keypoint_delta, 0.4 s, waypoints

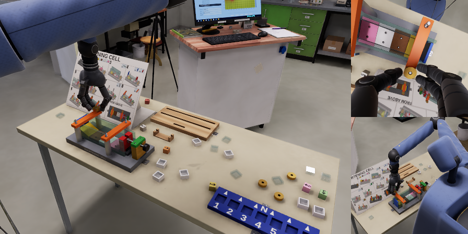R -339 589 1020, -3 100 1, -96 -3 27, 32, tips 0 -28 177, 15 26 178, -15 26 178. Base. Camera 727, 1 53 85, 100 -2 0

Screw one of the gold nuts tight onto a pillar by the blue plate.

R501501505498500534498499454t500500500i500501501m500500500 B500500500
